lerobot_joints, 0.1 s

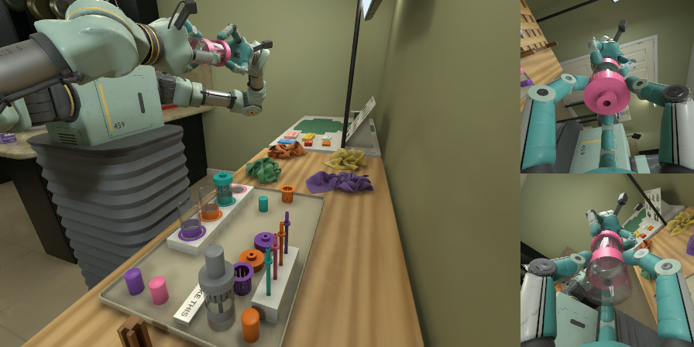R joints 85 54 -64 122 -41 33 -66, 399 -29 474, 0 100 0, 22 0 -98, 44, tips 0 -30 146, 26 15 146, -26 15 146. L joints 66 48 -36 122 -66 51 -24, 399 51 475, 0 -100 0, 25 0 97, 53, tips 0 34 145, 30 -18 146, -30 -16 146. Torso joints 408. Base. Camera 739 -537 431, -35 85 -39, 93 37 -2
{"right_j1.pos": 85.1, "right_j2.pos": 54.2, "right_j3.pos": -63.9, "right_j4.pos": 122.5, "right_j5.pos": -40.8, "right_j6.pos": 33.1, "right_j7.pos": -65.6, "right_grip.pos": 31, "right_thumb_x.pos": 0.0, "right_thumb_y.pos": -29.8, "right_thumb_z.pos": 145.7, "right_index_x.pos": 26.0, "right_index_y.pos": 14.6, "right_index_z.pos": 145.7, "right_middle_x.pos": -26.1, "right_middle_y.pos": 15.4, "right_middle_z.pos": 145.5, "left_j1.pos": 66.5, "left_j2.pos": 47.7, "left_j3.pos": -35.8, "left_j4.pos": 121.7, "left_j5.pos": -65.7, "left_j6.pos": 51.2, "left_j7.pos": -23.9, "left_grip.pos": 37, "left_thumb_x.pos": 0.0, "left_thumb_y.pos": 33.9, "left_thumb_z.pos": 145.4, "left_index_x.pos": 30.2, "left_index_y.pos": -17.7, "left_index_z.pos": 145.6, "left_middle_x.pos": -30.2, "left_middle_y.pos": -16.5, "left_middle_z.pos": 145.7, "t1.pos": 407.7, "forward.pos": 0.0, "left.pos": 0.0, "turn_left.pos": 0.0}

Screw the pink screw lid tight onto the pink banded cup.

{"right_j1.pos": 90.8, "right_j2.pos": 55.6, "right_j3.pos": -71.5, "right_j4.pos": 122.4, "right_j5.pos": -31.4, "right_j6.pos": 30.9, "right_j7.pos": -40.2, "right_grip.pos": 21, "right_thumb_x.pos": 0.0, "right_thumb_y.pos": -9.1, "right_thumb_z.pos": 137.2, "right_index_x.pos": -0.2, "right_index_y.pos": 0.2, "right_index_z.pos": 131.9, "right_middle_x.pos": -0.7, "right_middle_y.pos": -1.2, "right_middle_z.pos": 132.5, "left_j1.pos": 64.0, "left_j2.pos": 45.4, "left_j3.pos": -31.7, "left_j4.pos": 121.7, "left_j5.pos": -69.6, "left_j6.pos": 54.1, "left_j7.pos": -49.5, "left_grip.pos": 27, "left_thumb_x.pos": 0.0, "left_thumb_y.pos": 13.2, "left_thumb_z.pos": 138.0, "left_index_x.pos": 3.4, "left_index_y.pos": -1.0, "left_index_z.pos": 133.5, "left_middle_x.pos": -3.6, "left_middle_y.pos": -1.3, "left_middle_z.pos": 133.6, "t1.pos": 407.0, "forward.pos": -0.2, "left.pos": 0.1, "turn_left.pos": 0.0}
